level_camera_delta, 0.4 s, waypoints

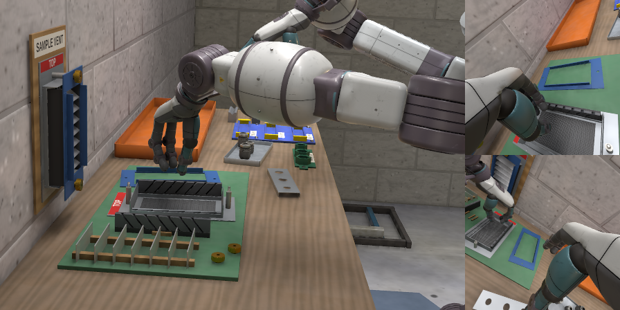R 104 253 1609, 0 100 0, -100 0 3, 119, tips 21 -14 152, 30 130 154, 6 130 155. L -99 408 1402, 0 100 4, 66 2 -75, 20, tips 21 -38 153, 30 -78 154, 6 -78 154. Base. Camera 512, 1 26 96, 100 -5 0

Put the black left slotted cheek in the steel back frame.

R500500500 L499500468498448498501t500500500i500500500m500501500
